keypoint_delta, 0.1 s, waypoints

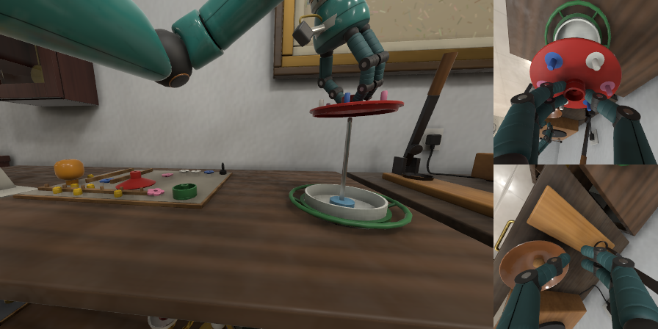R 520 -15 294, -13 92 38, -53 -39 75, 15, tips 0 -17 145, 12 16 147, -12 16 147. L 189 -71 315, 37 93 10, -30 2 95, 23, tips 0 20 145, 12 -21 146, -12 -20 146. Base. Head 31 10. Camera 145, 0 17 99, 100 0 0

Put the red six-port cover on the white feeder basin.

R500500501497498501502501495t500500500i500500500m500500500 L500507499505500488496501515t500474488i500520493m500520492 B499500500 E499500
